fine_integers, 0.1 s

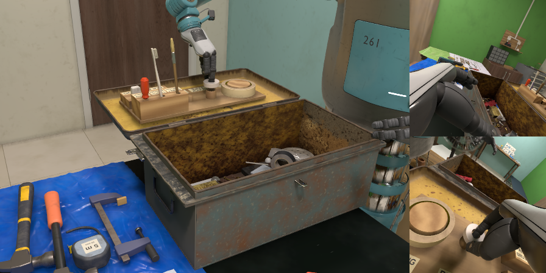R 377 -369 947, -12 7 -99, 32 95 3, 1, tips 16 36 124, 16 59 126, 7 45 62. L 377 159 1005, 1 -92 -39, -99 4 -12, 96, tips 15 12 123, 21 -106 124, 4 -106 125. Base. Camera 1089 452 1321, -58 -68 -45, -77 64 2
37747,-36851,94674,-4884,-29748,-779,60,1562,3615,12437,1640,5850,12568,654,4500,6238,37684,15910,100462,14278,-16103,10710,9600,1515,1194,12311,2121,-10562,12425,406,-10615,12531,0,0,0

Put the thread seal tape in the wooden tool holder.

37732,-36751,94473,-4890,-29825,-838,0,1711,4622,12133,1760,4791,12199,652,4501,6225,37682,15913,100461,14277,-16102,10711,9600,1513,1192,12311,2123,-10561,12426,406,-10614,12531,5,-7,0
